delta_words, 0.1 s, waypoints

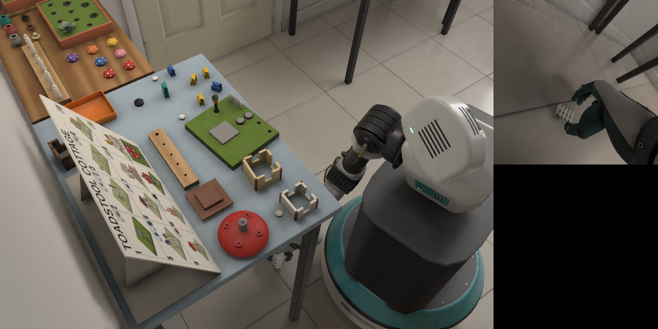R 97 1649 760, -1 100 0, -99 0 16, 47, tips 15 16 125, 23 78 126, 6 78 126, -10 40 66, -21 39 60. Base. Camera 1684, -2 80 60, 100 2 0

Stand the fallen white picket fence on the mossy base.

R right 1 down 9 near 8 tipaway 0 close 7t500503499i500497500m500498500r500500500l500500499 B500500500
